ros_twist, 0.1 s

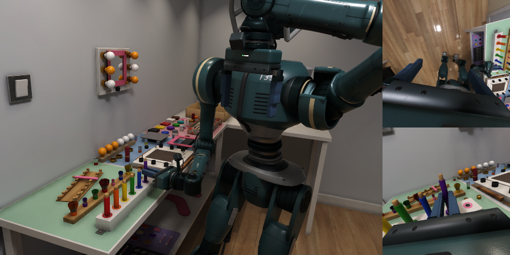R 296 -307 85, 24 -97 -3, -97 -24 0, 11. L 379 173 438, 0 0 -100, 0 -100 0, 110. Base. Camera 894 518 556, -68 -68 -27, -71 70 5

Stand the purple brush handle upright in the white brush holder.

right_twist: {linear: {x: 0.000, y: 0.000, z: -0.090}, angular: {x: 0.00, y: 0.00, z: 0.00}}
right_gripper: {position: 0.000}
left_twist: {linear: {x: 0.000, y: 0.000, z: 0.000}, angular: {x: 0.00, y: 0.00, z: 0.00}}
left_gripper: {position: 0.110}
cmd_vel: {linear: {x: 0.000, y: 0.000}, angular: {z: 0.00}}
